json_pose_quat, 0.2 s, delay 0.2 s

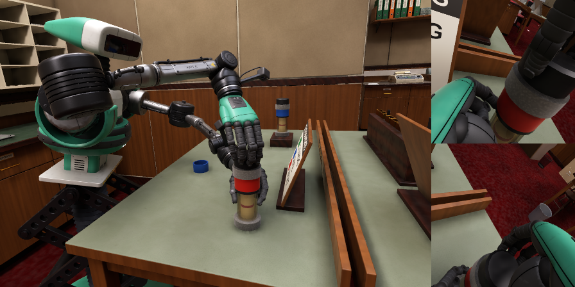R 501 -385 980, 4 1 -100, 16 -99 0, 50, tips 16 15 124, 22 79 125, 4 81 125, -13 73 121, -28 75 109. L 497 -382 865, -31 -80 -51, -93 36 0, 27, tips 15 -18 124, 15 -75 125, 6 -45 63, -10 -43 56, -22 -42 51. Base. Camera 383 -944 1171, 8 96 -27, 99 -10 -6
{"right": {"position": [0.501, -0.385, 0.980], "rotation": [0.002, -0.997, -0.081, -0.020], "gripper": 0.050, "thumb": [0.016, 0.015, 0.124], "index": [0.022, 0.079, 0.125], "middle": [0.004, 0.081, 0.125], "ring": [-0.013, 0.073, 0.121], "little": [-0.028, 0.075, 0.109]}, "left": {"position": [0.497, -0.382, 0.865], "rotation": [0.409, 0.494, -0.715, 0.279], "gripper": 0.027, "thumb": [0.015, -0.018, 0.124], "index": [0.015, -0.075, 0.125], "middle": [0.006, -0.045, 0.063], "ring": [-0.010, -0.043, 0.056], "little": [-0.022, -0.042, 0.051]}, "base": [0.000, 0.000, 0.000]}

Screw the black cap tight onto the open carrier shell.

{"right": {"position": [0.500, -0.388, 0.981], "rotation": [-0.004, -0.926, 0.376, -0.012], "gripper": 0.035, "thumb": [0.017, 0.044, 0.117], "index": [0.021, 0.063, 0.123], "middle": [0.004, 0.071, 0.123], "ring": [-0.012, 0.070, 0.121]}, "left": {"rotation": [0.408, 0.494, -0.715, 0.280], "gripper": 0.012, "thumb": [0.017, -0.052, 0.114], "index": [0.020, -0.040, 0.114]}}
